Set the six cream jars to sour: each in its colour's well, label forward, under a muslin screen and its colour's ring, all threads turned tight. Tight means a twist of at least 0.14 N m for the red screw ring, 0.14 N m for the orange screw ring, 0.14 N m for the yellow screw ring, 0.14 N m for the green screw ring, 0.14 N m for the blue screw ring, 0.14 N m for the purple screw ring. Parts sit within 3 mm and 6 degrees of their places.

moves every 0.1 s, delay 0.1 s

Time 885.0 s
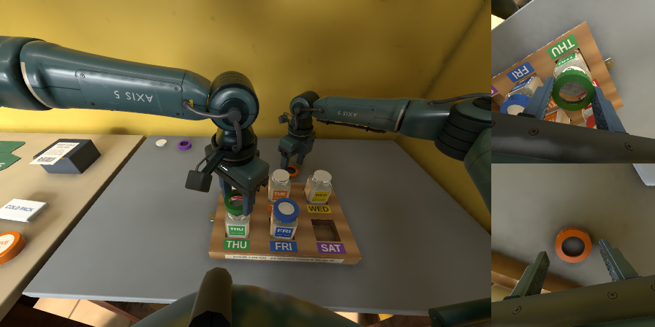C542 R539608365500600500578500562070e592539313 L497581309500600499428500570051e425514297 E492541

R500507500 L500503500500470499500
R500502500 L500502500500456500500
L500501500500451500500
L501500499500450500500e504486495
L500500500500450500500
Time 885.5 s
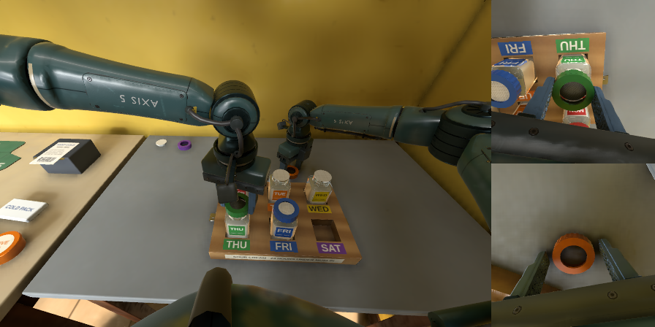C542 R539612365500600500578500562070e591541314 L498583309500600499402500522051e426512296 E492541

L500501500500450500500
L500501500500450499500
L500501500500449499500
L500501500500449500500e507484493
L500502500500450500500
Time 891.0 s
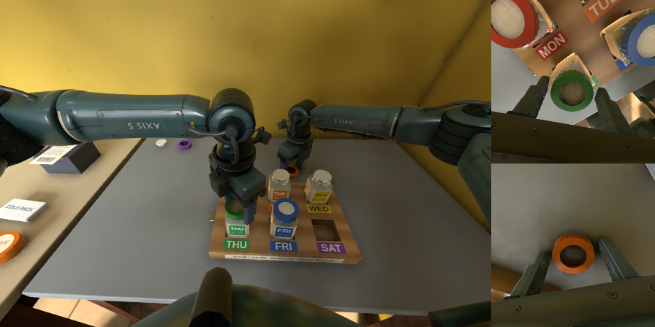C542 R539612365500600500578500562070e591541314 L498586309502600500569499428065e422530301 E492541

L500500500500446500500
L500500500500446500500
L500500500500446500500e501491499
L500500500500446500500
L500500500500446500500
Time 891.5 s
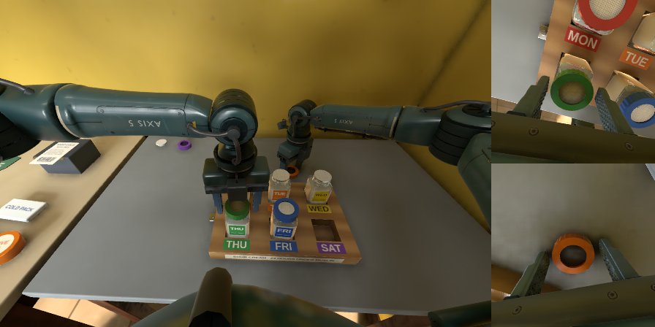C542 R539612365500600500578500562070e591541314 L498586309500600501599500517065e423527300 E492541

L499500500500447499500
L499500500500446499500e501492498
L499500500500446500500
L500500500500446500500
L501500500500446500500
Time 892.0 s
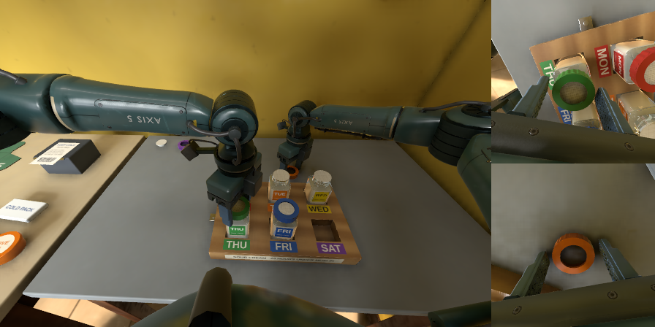C542 R539612365500600500578500562070e591541314 L497586309499600500541500591065e424523300 E492541

L500500499500446500500e502488497
L500500500500447500500
L500500500500447500500
L500500500500446500500
L500500499501446500500
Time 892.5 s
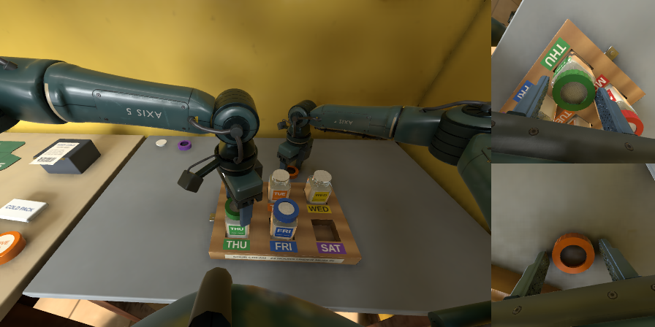C542 R539612365500600500578500562070e591541314 L497586309499600499448501585065e425518299 E492541

L500500499501446500500
L501500500500446499500e503488496
L501500500500446499500
L500500500500446500500
L500500500500450500460
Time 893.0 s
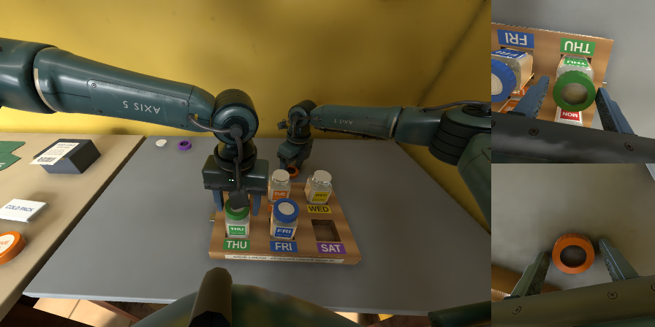C542 R539612365500600500578500562070e591541314 L498586309500600499400501504065e426512297 E492541

L500499501500468500460
L500500500500488500460
L500500500500499500460
L500500500500501500490
L500500500500500500490
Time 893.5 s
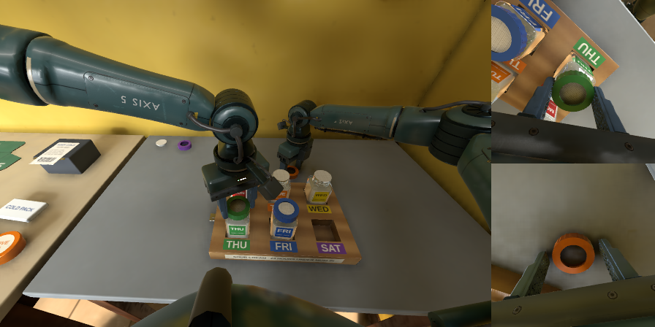C542 R539612365500600500578500562070e591541314 L498586309501600499410500457051e427509296 E492541

L500500500500503500490
L500500500500521500500
L500500500500541500500
L500501500500550500500
L500501500500552500500e498511504
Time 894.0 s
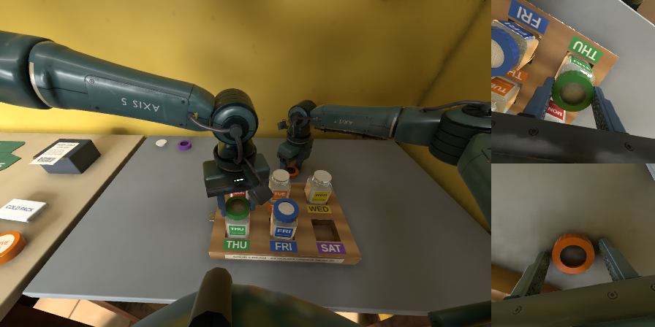C542 R539612365500600500578500562070e591541314 L497586309500600499401500485051e426511296 E492541

L500501500500552500500
L500501500500552500500
L501501500500553500500
L501501500500553500500
L501501500500552500500
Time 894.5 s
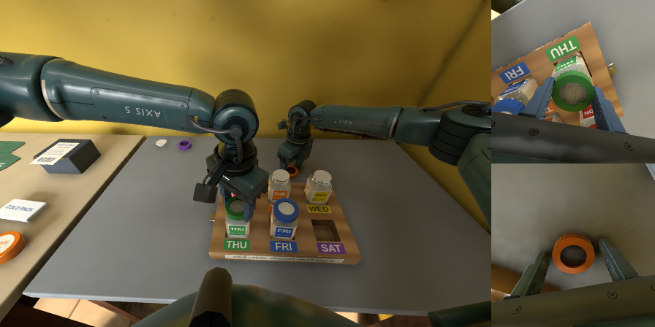C542 R539612365500600500578500562070e591541314 L497586309499600499430500572051e425517298 E492541

L501501500500552500500e499507502
L501501501500553500500
L501501501500553499500
L501501500500552499500
L501501500501552499500
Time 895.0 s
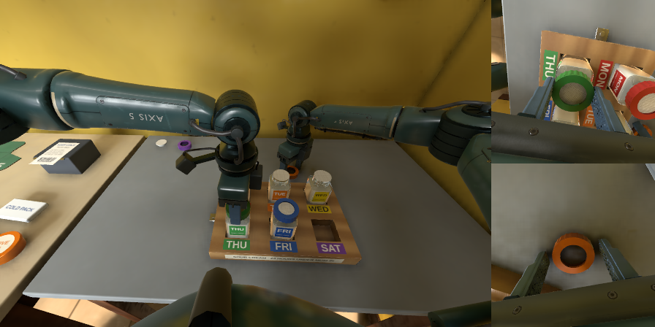C542 R539612365500600500578500562070e591541314 L497587309499600499518501598051e424522300 E492541

L501501500501553499500
L501501501500553499500e499506501
L501501501500552500500
L502501500500552500500
L502501500500553499500
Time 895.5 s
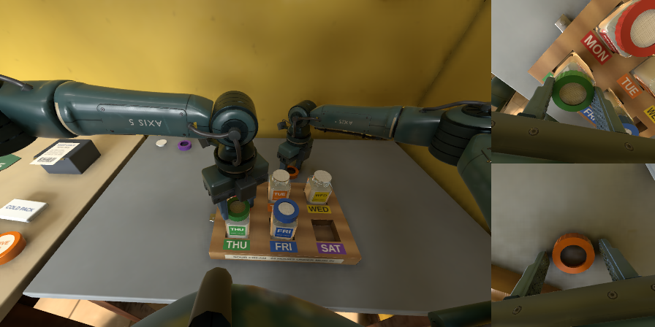C542 R539612365500600500578500562070e591541314 L497587309499600500590501543051e423526300 E492541

L501501500500553499500
L501501500500553499500
L502500500500549499500
L501500499500531499500
L501500499500513499490
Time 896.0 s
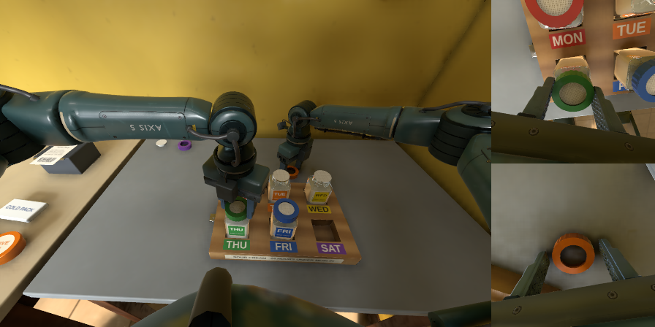C542 R539612365500600500578500562070e591541314 L497587310500600501589500453052e423530301 E492541

L501500499500504500490
L501500500500503500490
hold
hold
R500500500500500500460 L501500499500502500518
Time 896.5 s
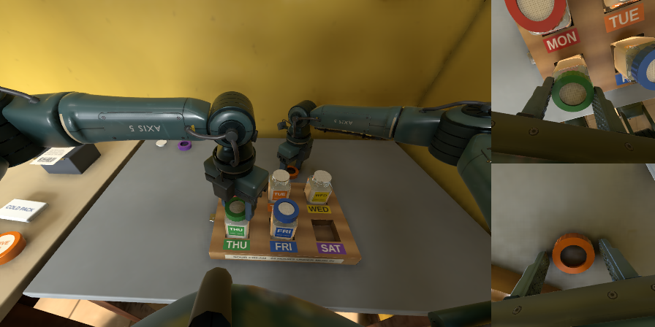C542 R539612365500600500578500562070e591541314 L497587310501600501583500445052e422530301 E492541

R500500500500500500460
R500500500500500500460
R500500500500500500460
R500500500500500500460
R500500500500500500490
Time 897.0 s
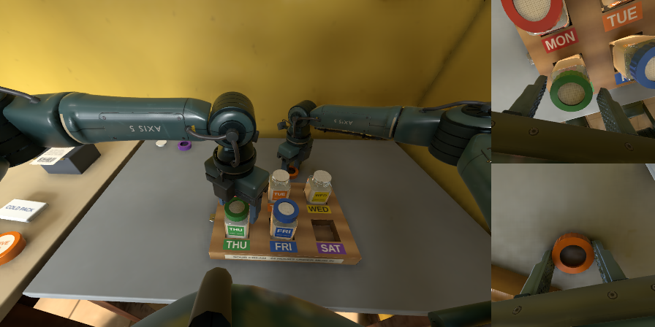C542 R539612365500600500578500562053e591541314 L498587309501600501582499443070e422530301 E492541

R500498500500498500490 L500498500
R500486500500491500490 L499487500
R500472499500482500500 L497474500500501501500
R497460494500473500500 L487466498e491481493
R494454488500467500500 L476466496499502501500e479480488
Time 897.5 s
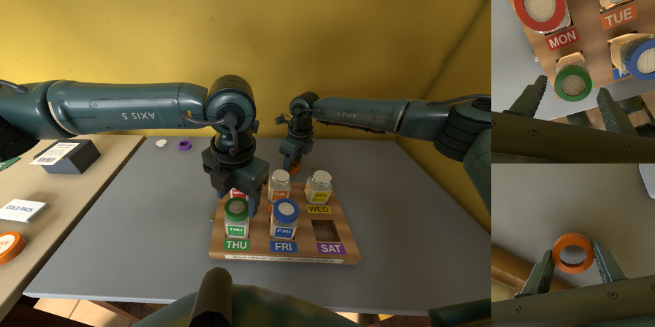C542 R539605365500600500566500575052e592538313 L497580309500600501582500442070e422528300 E492541

R489453480500465500500 L462474495499502500500
R485457473499465500500 L454485494500502500500
R481464465499464500500 L452495493500502500500
R479470460500463500500e503484495 L456501493
R479477460500464500500e500486497 L466508495499502501500
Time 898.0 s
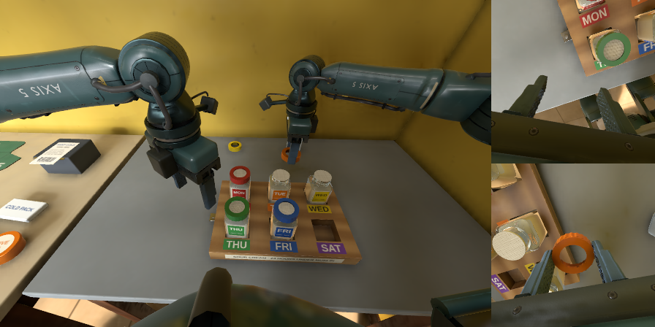C542 R532582351500600500507500600052e595529311 L476570306501600500580500440070e405523291 E492541

R481483463499465500500e498491499 L477512497
R484493470499469500500e497497501 L489509499
R488501477499474500500e498500501 L496504500500500500500
R493503487499485500500
L500500500
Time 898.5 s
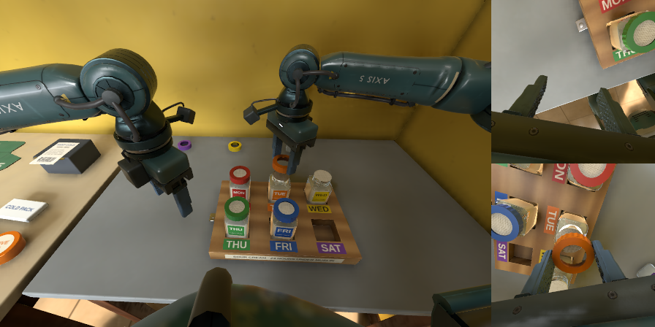C542 R524577335500600500453500588052e595525310 L467574305500600500579500438070e395526285 E492541

hold
hold
R500509500501500500500
R500516499
R501515499501500499500
R501509500501497499500
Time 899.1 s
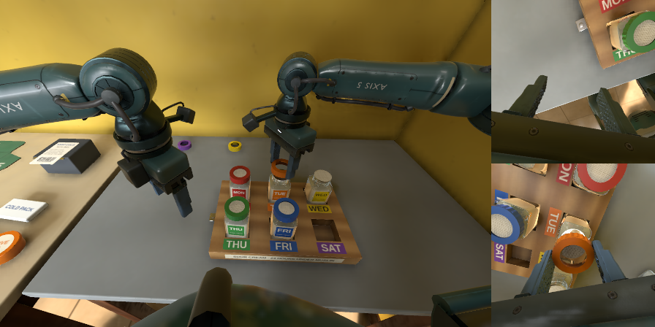C542 R524580334500600501452500588052e595526310 L467574305500600500579500438070e395527285 E492541

R500504500500481500500
R500502500500463500500
R500501500500454500500
R500501499500452500500e501503500
R500501499500452500500
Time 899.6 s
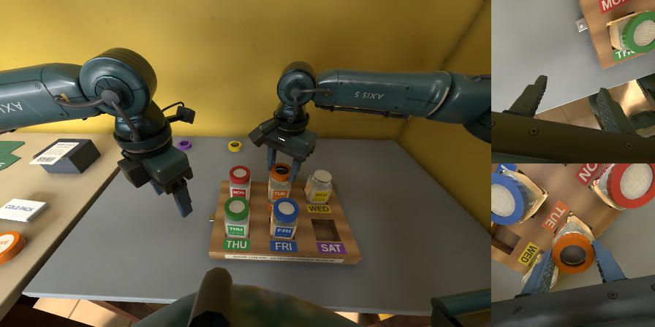C542 R524583334500600502419499558052e595529311 L467574305500600500579500438070e395527285 E492541

R500501500501451500500
R500501500501451500500
R501501500500452499500e500501500
R501501500500452499500
R500501501500452500500
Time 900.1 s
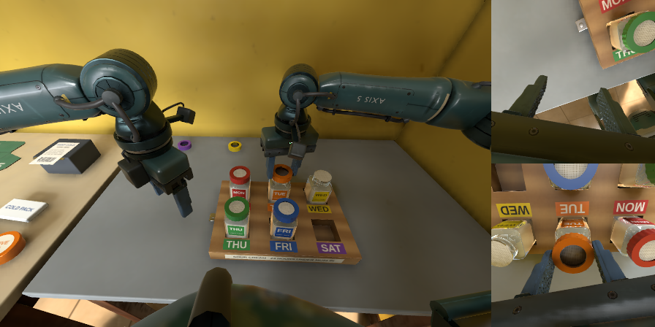C542 R524584334499600503403500475052e596531310 L467574305500600500579500438070e395527285 E492541

R500502500500452500500
R500502500500454500500
R500501500500471500500
R500500500501489500500
R500500500
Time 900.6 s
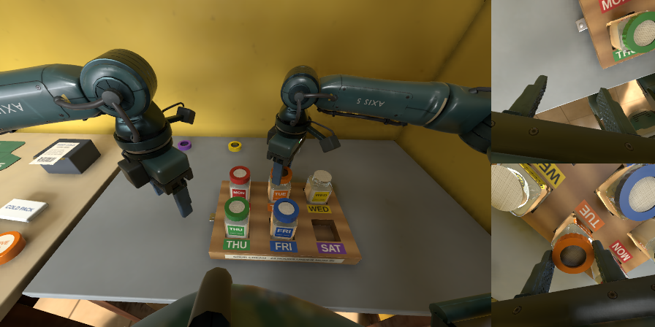C542 R524584334497600502448500414052e597533310 L467574305500600500579500438070e395527285 E492541

hold
hold
R500501500
R500502500500504500500
R500502500500522500500e499496500
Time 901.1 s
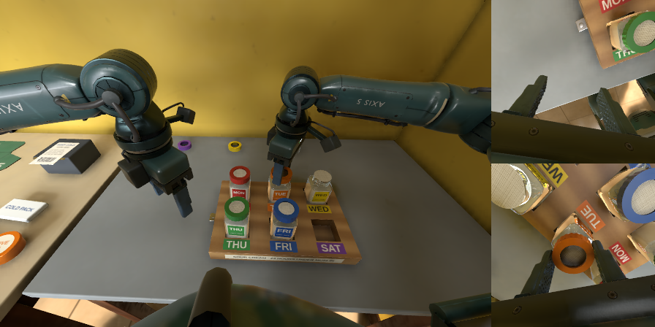C542 R524585334498600502449501414052e597533310 L467574305500600500579500438070e395527285 E492541

R500502500500543500500
R500502500500555501500
R500502500500557501500
R500502500500556500500e499495500
R500502499499556500500
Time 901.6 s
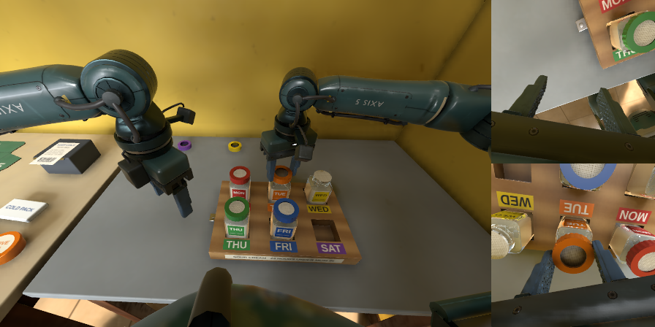C542 R524585334499600503402500479052e596532311 L467574305500600500579500438070e395527285 E492541

R500502499499557501500
R500501500500557501500
R499501500500556500500e499494500
R500501500499557501500
R500501500500557501500
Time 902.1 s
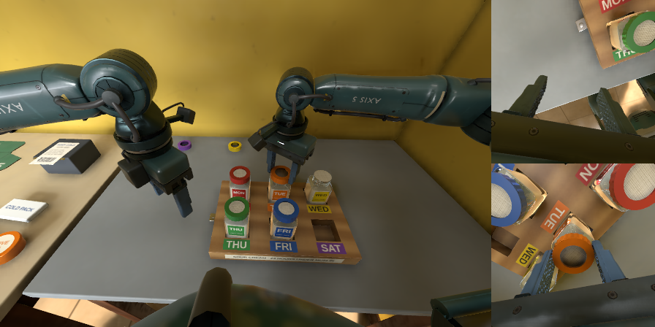C542 R524585334501600502431500572052e595529311 L467574305500600500579500438070e395527285 E492541

R500501500500557501500
R500501500500556500500
R500502500500556501500e499494499
R500501500500557501500
R500501500500557501500
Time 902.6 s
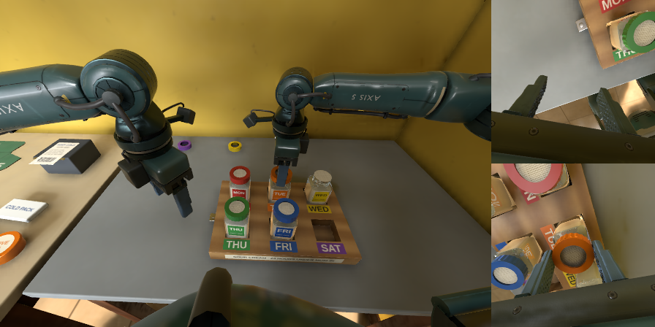C542 R524585334501600500526500597052e594527311 L467574305500600500579500438070e395527285 E492541

R500501500500557500500
R500501500499557500500
R500501500499556501500
R500501500500556501500e503494497
R500501499500556500500
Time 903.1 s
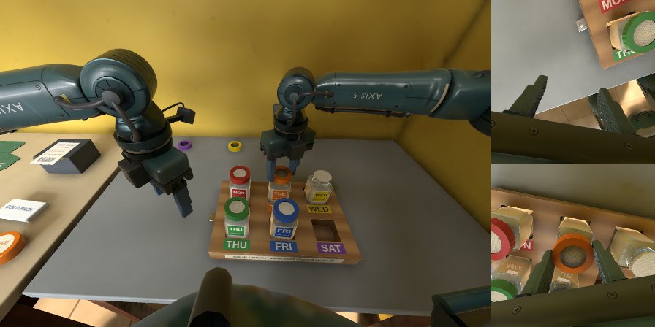C542 R524586334499600499596501527052e595526310 L467574305500600500579500438070e395527285 E492541

R500501499500556500500
R500501499500557501500
R500501500500557501500
R500501500499557501500e500493498
R500501500500556501500
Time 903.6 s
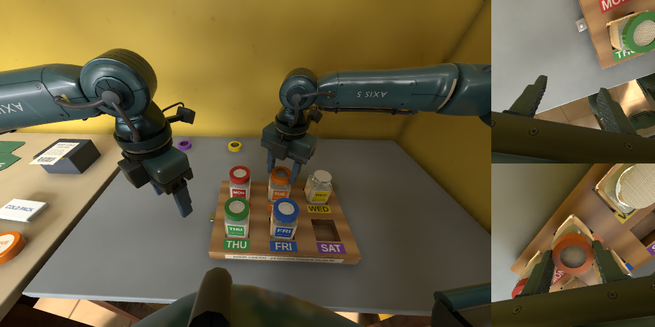C542 R524586334498600500573501432052e595523309 L467574305500600500579500438070e395527285 E492541

R500501500500557501500
R499501500500553501500
R499501500500534501500
hold
hold
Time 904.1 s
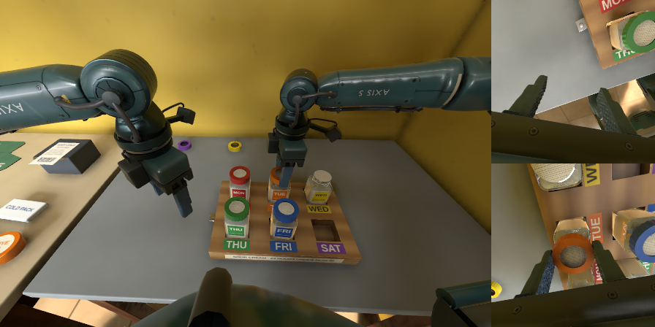C542 R524586334497600501501501400052e595520308 L467574305500600500579500438070e395527285 E492541

hold
R500501500500500500513
hold
hold
hold
R500500501500488500500
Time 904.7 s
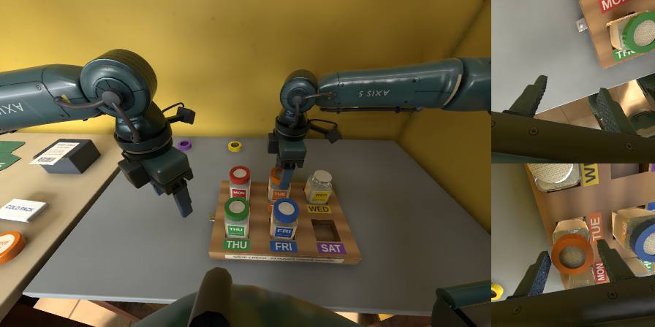C542 R524586334498600501500501400065e595521308 L467574305500600500579500438070e395527285 E492541

R500500501500467500500
R500500500501452500500e501502500
R500500500501447500500
R500500500500446500500
R500500500500446499500
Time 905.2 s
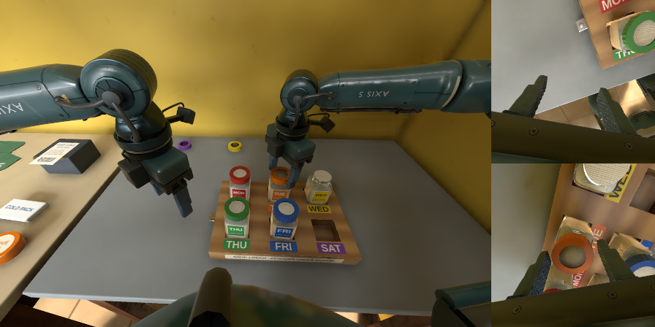C542 R524586334497600501556502417065e595522309 L467574305500600500579500438070e395527285 E492541

R500500500500446500500
R500500500500446500500
R500500501500446500500e500503501
R500500500501446500500
R499500500501447500500
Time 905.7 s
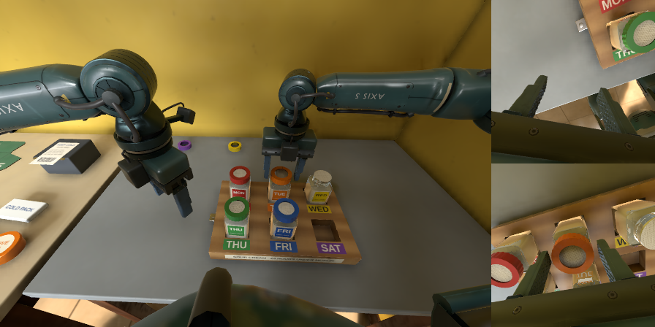C542 R524586334498600499600502501065e595525310 L467574305500600500579500438070e395527285 E492541

R499500500500447499500
R500500500500446499500
R500500500500446500500e501501500
R500500499500446500500
R500500500501446500500
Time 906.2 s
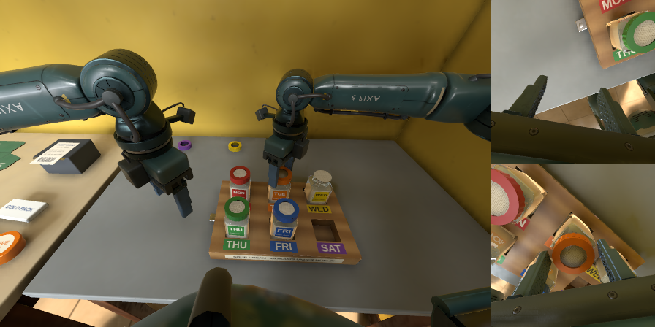C542 R524586334500600499555501583065e594527311 L467574305500600500579500438070e395527285 E492541

R500501500500446500500
R500500500500446500500
R500500500500446499500e500500500
R500500500501446500500
R500500500500446500500
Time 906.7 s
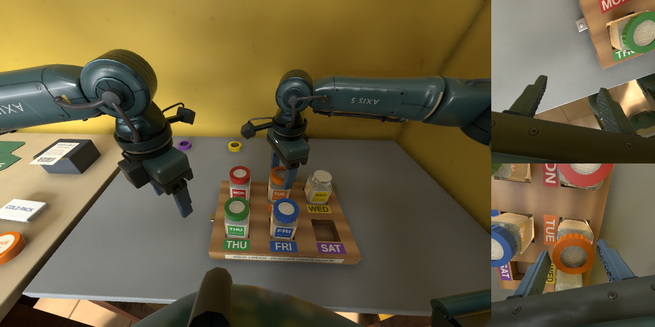C542 R524586334501600501462500592065e595529311 L467574305500600500579500438070e395527285 E492541

R500500499500447500500
R500500500500446500500
R500500500500446499500
R500500500500458499460e501501500
R500500500500479500460
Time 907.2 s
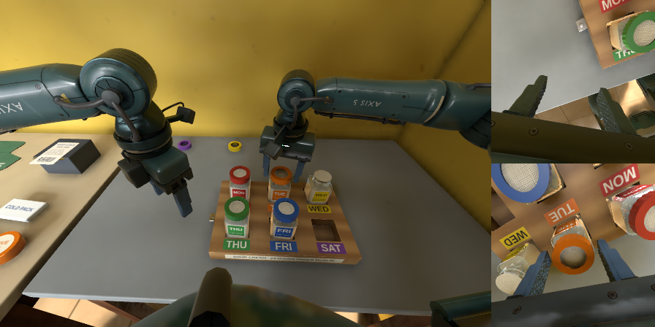C542 R524586334500600502402499520065e595531311 L467574305500600500579500438070e395527285 E492541

R501500500500494500460
R501500500500500500460
R500500500500500500490
R500500500500500500490
R500500500500513500490
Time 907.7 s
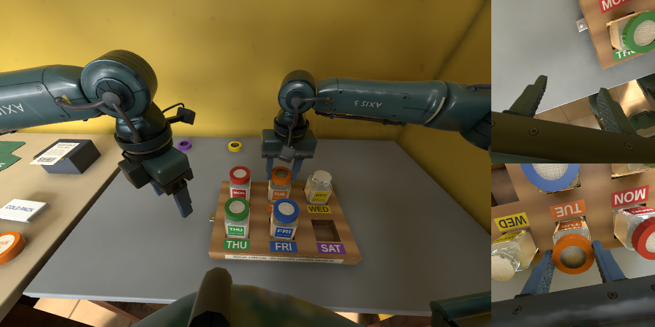C542 R524586334499600502400499501052e596531311 L467574305500600500579500438070e395527285 E492541

R500500500500535500500
R500501500500550500500e498494500
R500501500500555500500
R500501500500557500500
R500500500500557500500
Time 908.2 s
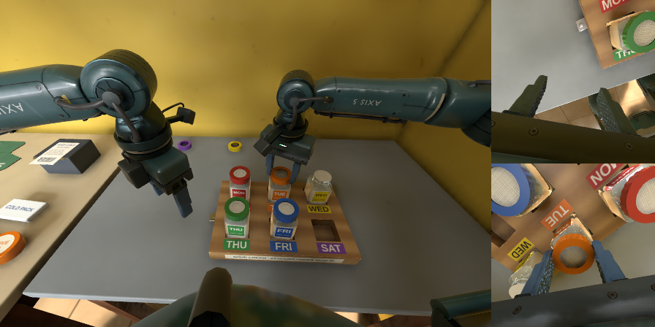C542 R524586334500600502419499559052e595530311 L467574305500600500579500438070e395527285 E492541

R500500500499556500500
R500501500499557501500e498496500
R500501500500557501500
R500501500500557500500
R501501500499557500500
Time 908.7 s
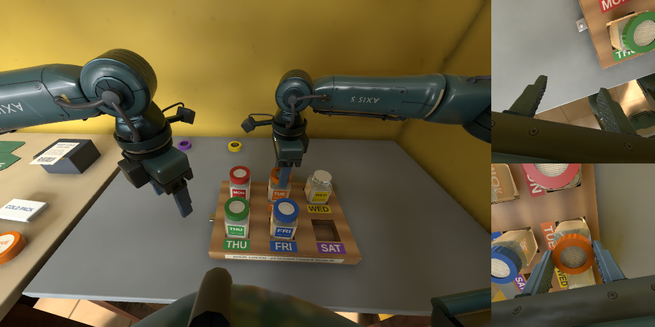C542 R524586334501600500509499600052e594528311 L467574305500600500579500438070e395527285 E492541

R501501500499557501500e501494498
R501501500500556501500
R500501500500556500500
R500501500499557500500
R500501500500557501500
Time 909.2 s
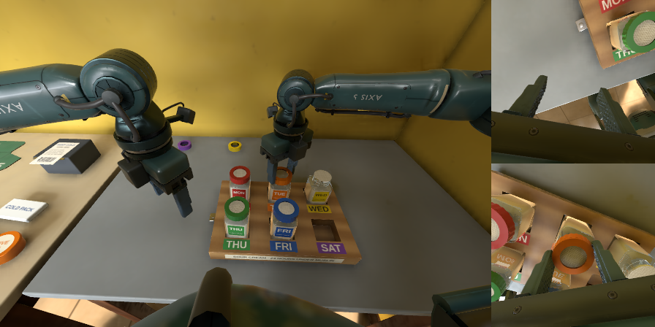C542 R524586334499600499590501544052e595526310 L467574305500600500579500438070e395527285 E492541

R500501499500556501500
R500501499500556501500
R500501500500557501500e500493498
R500501500500557501500
R500500500500545501500
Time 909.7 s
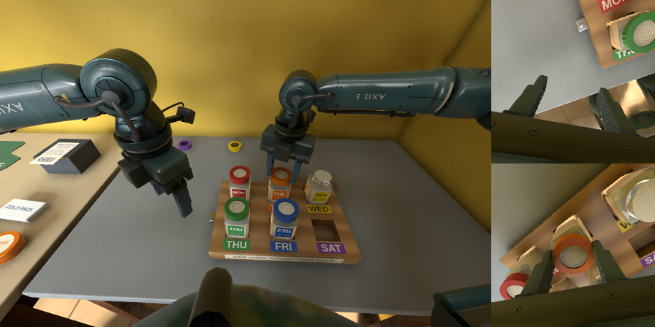C542 R524587334498600500584502446052e595524309 L467574305500600500579500438070e395527285 E492541

R500500500500524501500
R500500500
hold
R500500500500502500500
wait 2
R500500500500502500518
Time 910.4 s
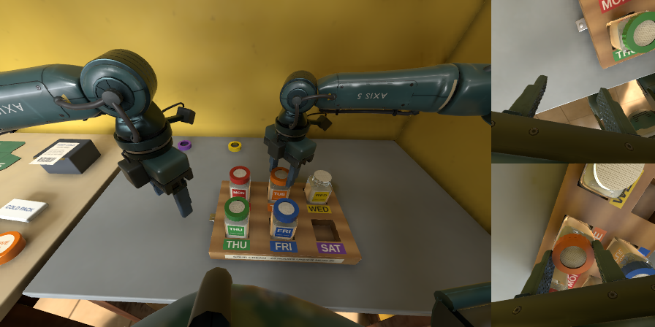C542 R524587334497600500557502418052e595523309 L467574305500600500579500438070e395527285 E492541

hold
hold
hold
hold
hold
R500493500
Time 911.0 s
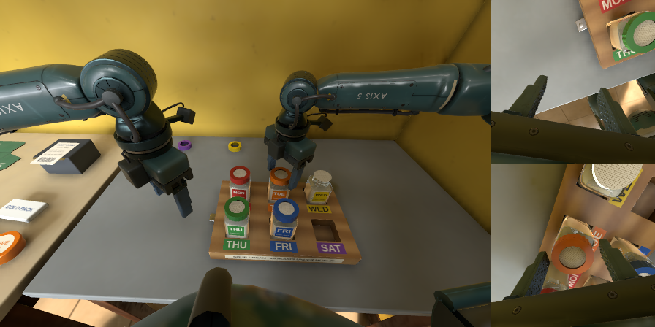C542 R524587334497600500556502417070e595523309 L467574305500600500579500438070e395527285 E492541

R500480499500499498500
R500471499500499497500
R499471499499499498500
R499478500
R499490500500499500500
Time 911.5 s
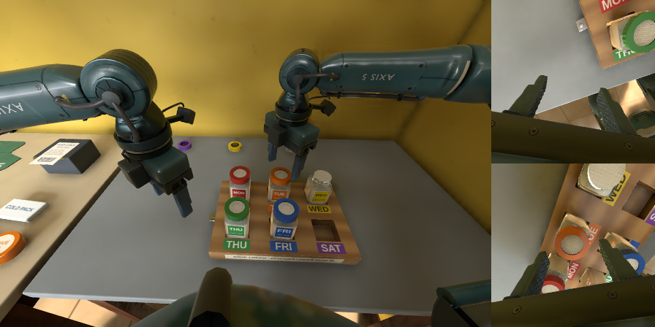C542 R524577334500600500557500418070e594518308 L467574305500600500579500438070e395527285 E492541

hold
R500500500
hold
B500500497
B500500490
B500500480
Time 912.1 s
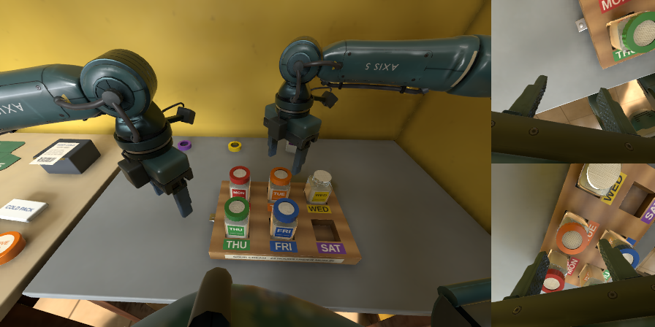C542 R524574334500600500557500418070e594517308 L467574305500600500579500438070e395527285 E492541

B501500469
B501501459
B501501450
B502500441
B502500433
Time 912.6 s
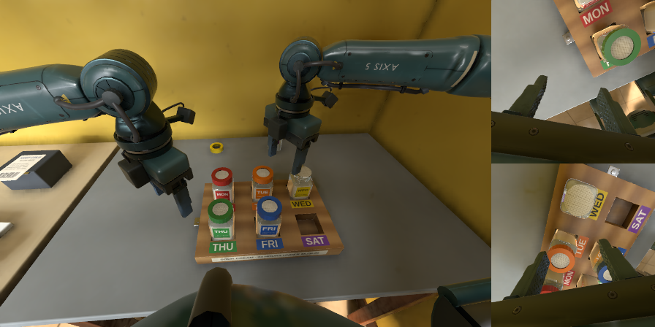C542 R524574334500600500557500418070e594517308 L467574305500600500579500438070e395527285 E492541

B502500428
B502500423
B503500420
B503501418
B502501418
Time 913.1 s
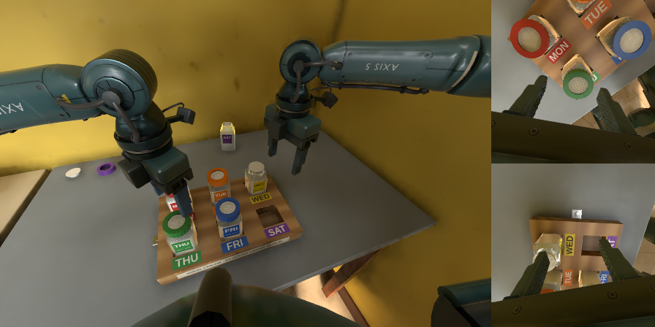C542 R524574334500600500557500418070e594517308 L467574305500600500579500438070e395527285 E492541

B502500419
B502500422
B502500426
B502500431
B502500438
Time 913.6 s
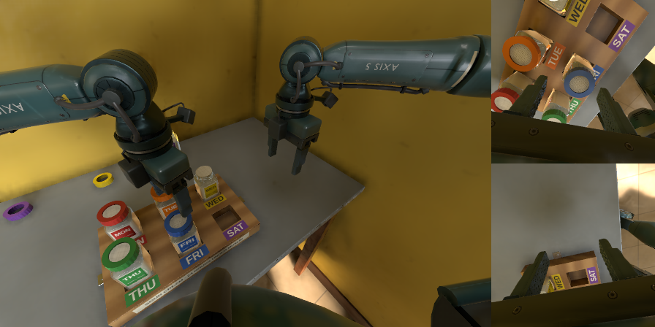C542 R524574334500600500557500418070e594517308 L467574305500600500579500438070e395527285 E492541

B502501447
B501501455
B501500465
B501500475
B501500486
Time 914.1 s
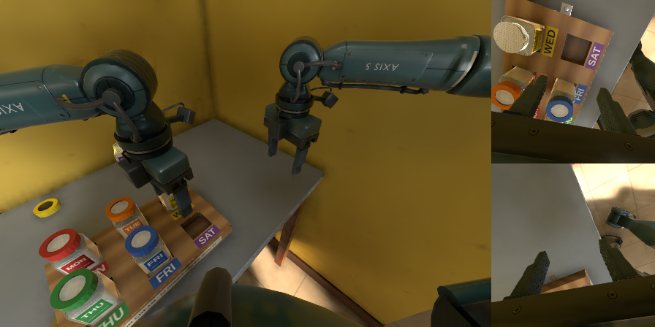C542 R524574334500600500557500418070e594517308 L467574305500600500579500438070e395527285 E492541

hold
hold
hold
hold
E501500
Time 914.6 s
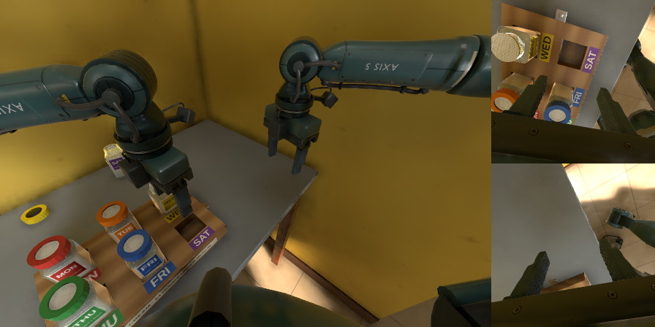C542 R524574334500600500557500418070e594517308 L467574305500600500579500438070e395527285 E492541

E515500
E543500
E577500
E608500
E626500
E628500
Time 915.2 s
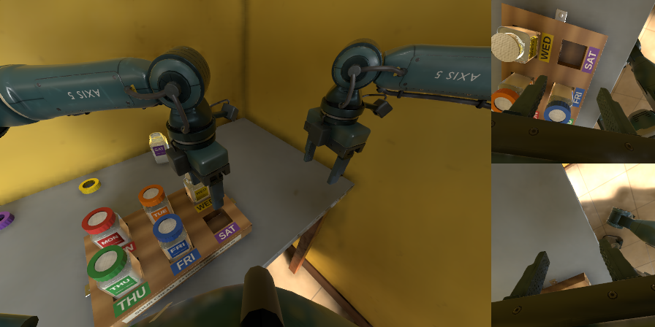C542 R549574325500600500535500406070e611517282 L487574311500600500561500420070e412527311 E507541

E614500
E585500
hold
hold
hold
